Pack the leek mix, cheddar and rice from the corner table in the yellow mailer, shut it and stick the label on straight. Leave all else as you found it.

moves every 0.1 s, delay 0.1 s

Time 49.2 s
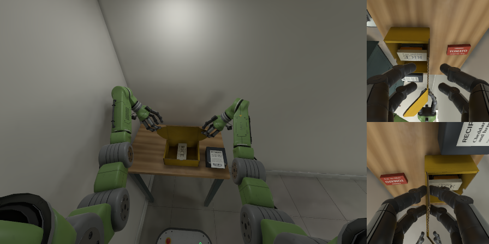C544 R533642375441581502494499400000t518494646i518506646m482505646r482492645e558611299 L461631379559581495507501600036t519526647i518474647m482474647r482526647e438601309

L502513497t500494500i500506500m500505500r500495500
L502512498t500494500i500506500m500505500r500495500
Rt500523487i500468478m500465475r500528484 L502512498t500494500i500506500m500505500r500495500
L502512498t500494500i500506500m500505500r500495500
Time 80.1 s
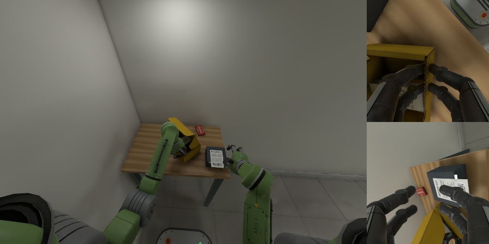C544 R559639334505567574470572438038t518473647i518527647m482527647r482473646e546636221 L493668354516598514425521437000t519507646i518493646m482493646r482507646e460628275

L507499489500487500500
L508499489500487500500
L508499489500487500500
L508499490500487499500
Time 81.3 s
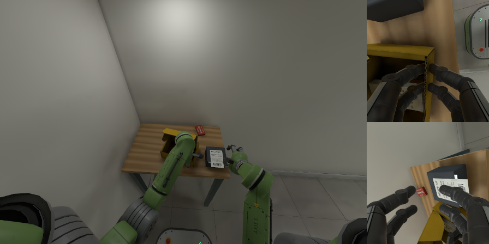C544 R559639334505567574470572438038t518473647i518527647m482527647r482473646e546636222 L505668342505598520474521406000t519507646i518493646m482493646r482507646e463627266

L511498493500488499500
L509499494500491500500
L505499496500494500500
hold
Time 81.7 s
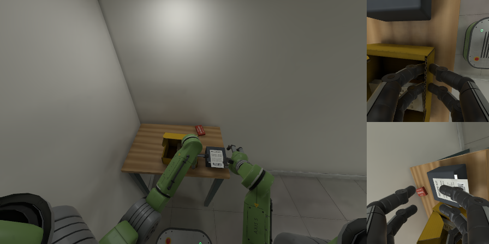C544 R559639334505567574470572438038t518473647i518527647m482527647r482473646e546636222 L509668340502598521490521403000t519507646i518493646m482493646r482507646e465626266

hold
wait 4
L499498499
hold
hold
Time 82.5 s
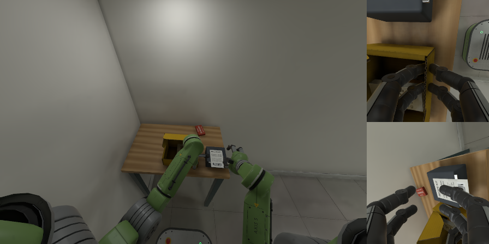C544 R559639334505567574470572438038t518473647i518527647m482527647r482473646e546636222 L510668340501598521493521402000t519507646i518493646m482493646r482507646e465626266

hold
Lt500494498i500508497m500510496r500492497
Lt500499500i500501500m500501500r500499500
Lt500501500i500499500m500499500r500501500
Lt500501499i500499499m500499499r500501499
Lt500502499i500498499m500498499r500502499
Lt500502499i500498499m500498499r500502499
Lt500508500i500491500m500491500r500509500
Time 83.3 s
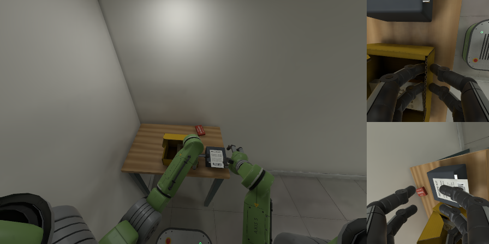C544 R559639334505567574470572438038t518473647i518527647m482527647r482473646e546636222 L510668340501598521493521402003t519510646i518491646m482490647r482509646e465626266

Lt500513501i500486501m500486500r500514501
Lt500514501i500485501m500485500r500515501
Lt500510500
Lr500506500
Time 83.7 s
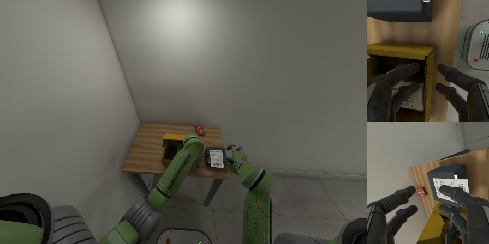C544 R559639334505567574470572438038t518473647i518527647m482527647r482473646e546636222 L510668340501598521494521402031t519524647i518477647m482476646r482523646e465626266

hold
Li500499500
hold
L499498499
L499497499
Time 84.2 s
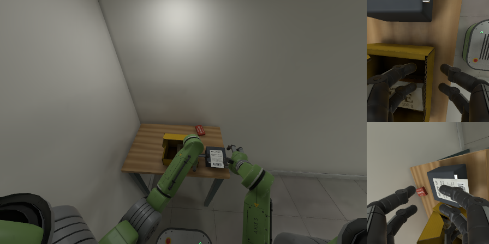C544 R559639334505567574470572438038t518473647i518527647m482527647r482473646e546636222 L510668340501598521494521402038t519527646i518473647m482473646r482527646e465626266

L500495498
L500491497
L499488496
L499486496e501497500
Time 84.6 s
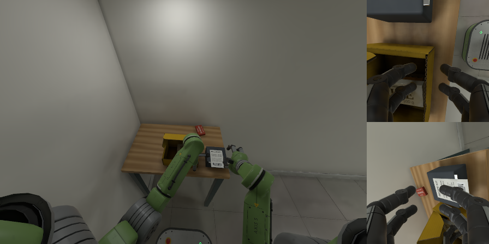C544 R559639334505567574470572438038t518473647i518527647m482527647r482473646e546636222 L510665339501598521494521402038t519527646i518473647m482473646r482527646e465625266

L497484495502501500500e499499497
L492483494505503500500e494502490
R494499500500502502500e500500500 L484483492509510501500e486508482
R484500501501504505500 L475482490514519504500
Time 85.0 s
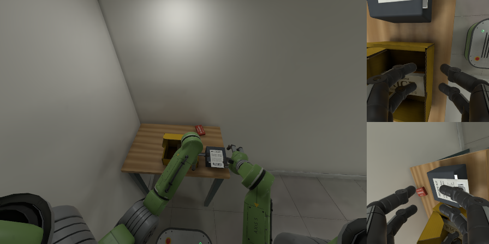C544 R559638334505567574469572438038t518473647i518527647m482527647r482473646e546636222 L508657337503596526490526404038t519527646i518473647m482473646r482527646e464624264

R477499502502507509500 L470483490518526506500
R474499503504510513500 L470484492520528509500
R474499503505512516500 L473486496521528512500
R475500502505512518500 L475487499521528515500
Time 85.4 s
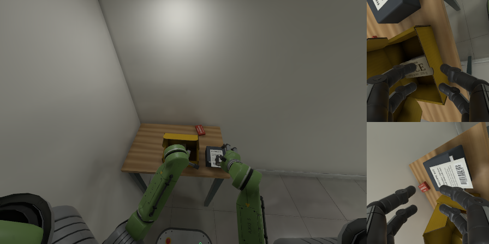C544 R550638336504564576451568445038t518473647i518527647m482527647r482473646e549636222 L496650335508586550452547426038t519527646i518473647m482473646r482527646e454631250

R476500501505513519500 L476488502520526516500
R477499501505513519500 L477488504519524517500
R477498501505513520500 L478489505519523519500
R477499502505513520500 L478490507518521520500
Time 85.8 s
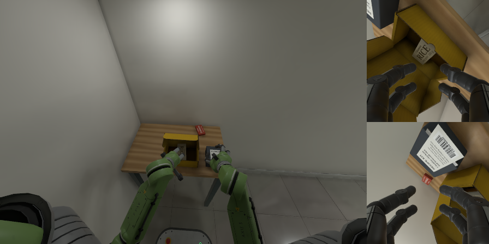C544 R539638337502559580424553463038t518473647i518527647m482527647r482473646e553638221 L486644336512571569419547466038t519527646i518473647m482473646r482527646e445636236

R477500504504513521500 L477491509517520520500
R477500506504513522500 L477492510516519521500
R476502508503513521500 L477494513514518522500
R475504511502512521500 L476495518511517523500
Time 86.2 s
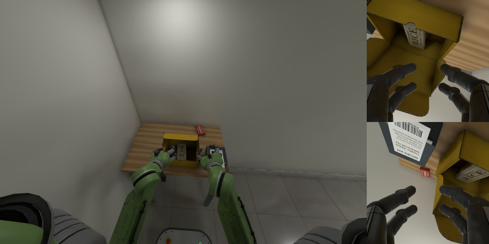C544 R529638339501554584405528483038t518473647i518527647m482527647r482473646e555640224 L476640341515557581403523502038t519527646i518473647m482473646r482527646e443637226

R480504513501510518500 L478498520508513520500
R488505513500507512500 L485503518505509515500
R494504509500504507500 L493504513502505509500
R498502503 L498501505501502504500
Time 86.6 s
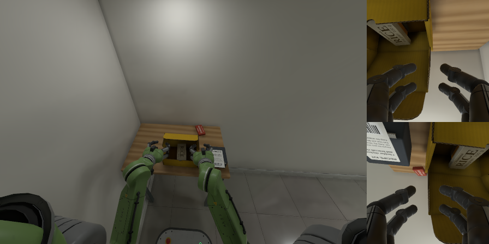C544 R521640345500554584400506497038t518473647i518527647m482527647r482473646e553642231 L468640349516553583402496521038t519527646i518473647m482473646r482527646e448639227

L500499500
hold
hold
hold
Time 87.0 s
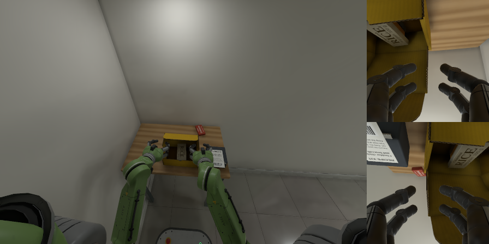C544 R521640345500553585400504497038t518473647i518527647m482527647r482473646e553642232 L468640350516553583403494522038t519527646i518473647m482473646r482527646e448639229

R500500500
L501501500
hold
L501500499
hold
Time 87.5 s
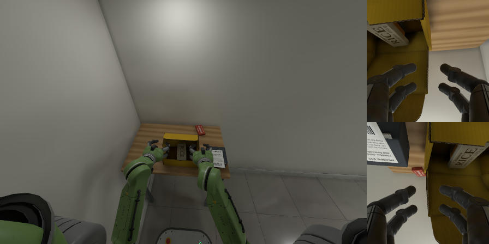C544 R521640345500553585400504497038t518473647i518527647m482527647r482473646e553642232 L468640350516553583403494522038t519527646i518473647m482473646r482527646e448640229

hold
R500502504t500503500i500497500m500497500r500502500 L501502504t500498500i500503500m500502500r500498500
R500505510t500505500i500495500m500494500r500505500 L502505509t500496500i500505500m500504500r500495500
R500507512t500505500i500495500 L502507511499499499500t500496500i500505500m500504500
R500507512t500505500i500495500m500494500r500504500 L502508511t500496500i500505500m500504500r500496500
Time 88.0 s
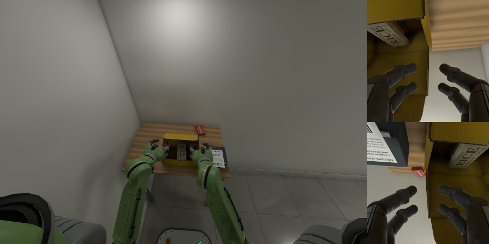C544 R521641348500553585400504497033t518476647i518525647m482525647r482475646e552643233 L468641352516553583403494522034t519525646i518476647m482475646r482525646e448640231

R501507511t500505500i500495500m500494500r500504500 L502507511t500496500i500505500m500504500r500496500
R501507510t500505500i500495500m500494500r500504500 L502506510t500496500i500505500m500504500r500496500
R500506510t500505500i500495500m500494500r500504500 L502506509500499500500t500496500i500506500m500504500r500496500
R500505509t500505500i500495500m500494500r500504500 L502505508t500496500i500506500m500504500r500496500
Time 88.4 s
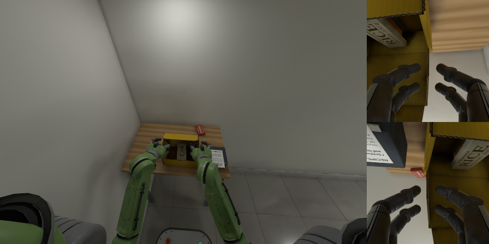C544 R521645353500554584400504497020t518482647i518519647m482518647r482480646e551643236 L469645357515553583402495521022t519520646i518481647m482479646r482520646e449641235

R500503505t500505500i500495500m500494500r500504500 L501503505t500496500i500506500m500504500r500496500
Rt500505500i500495500m500494500r500504500 Lt500496500i500506499m500504500r500496500
Rt500505500i500495500m500494500r500504500 Lt500496500i500506499m500504500r500496500
Rt500505500i500495500m500494500r500504500 Lt500496500i500505500m500504500r500495500
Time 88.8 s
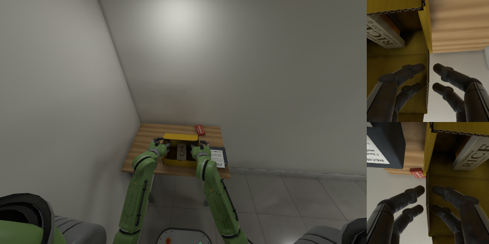C544 R521647355500554584400504497008t518489647i518513647m482511647r482485646e550644238 L470646360515554583402495521011t519515646i518488647m482484646r482516646e449641237

Rt500505500i500494500m500495500r500505500 Lt500496500i500504500m500504500r500495500
Rt500500499i500494500m500499499r500505500 Lt500496500i500505500m500504500r500495500
Rr500505500 Lt500496500i500499500m500504500r500495500
Rt500500499i500499499r500505500 L500500499t500496500m500504500r500495500
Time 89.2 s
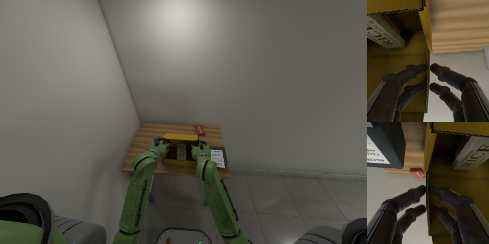C544 R521646355500553585400504497000t518491647i518508647m482508648r482490646e550644238 L470646360515553583402495521002t519510646i518492647m482488646r482510646e449641237

Ri500497499m500498499r500501500 Lt500501500m500504500r500495500
Rt500505498i500491496m500492497r500506497 Lm500505500r500501500
Rt500510496i500485493m500486494r500512494 Lt500497499i500506498m500504498r500495498
Rt500512494i500481490m500482491r500516491 Lt500491497i500512495m500510495r500489494
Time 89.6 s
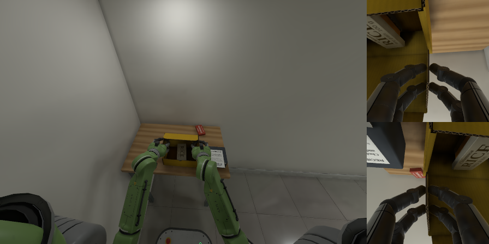C544 R521646355500553585400504497000t518491646i518506647m482507647r482492647e550644238 L470646360515553583402495521003t519510646i518491647m482492647r482508647e449641237

Ri500482491m500483492r500516492 Lt500487495i500517492m500515492r500482491
R499499499500502500500t500511495 L502500499499497498500m500516492
R498499498500506502500m500484492 L504500499499493497500i500516492
R496499499501509504500 L505500499500491496500
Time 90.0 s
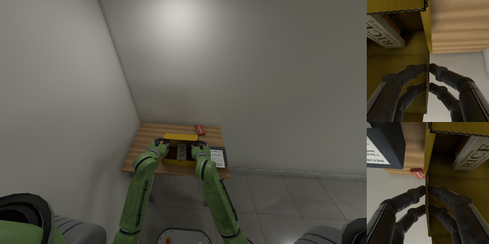C544 R521647355502554584400504499000t518492646i518505647m482506646r482493646e550644238 L470647360513554583402497517000t519507646i518493646m482493646r482506646e449641237

R495499499501511504500 L506500499500489496500
R495501497503509503500 L505502498502491496500
R497504496506506502500 L503504496505494497500
R499507494510503500500 L501507493509497498500
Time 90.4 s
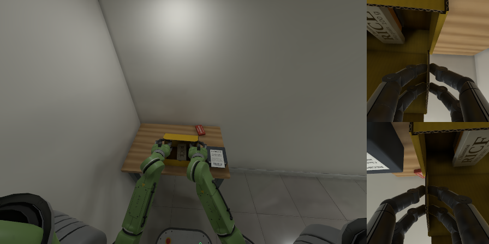C544 R519647355511551585401499513000t518492646i518505647m482506646r482492646e549644240 L472647359504552586400502504000t519507646i518493646m482493646r482506646e448641237

R499509492513501499500 L500509491513499498500
R499510491513500499500 L499511491514500499500
R500511492513499499500 L499511492514500499500
R500511493514499499500 L499512492514500499500
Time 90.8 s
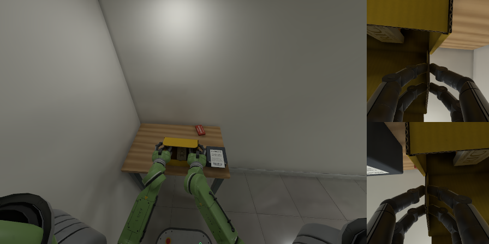C544 R519651352513535593401497515000t518492646i518505646m482506646r482493646e553645233 L472651357503535593400504502000t519507646i518493646m482493646r482506646e444642228

R500511494513500499500 L499512493513500499500
R499509495510500500500 L500509495510500499500
R500506497507500500500 L501507496507500499500
R500503498504500500500 L501504497504500499500
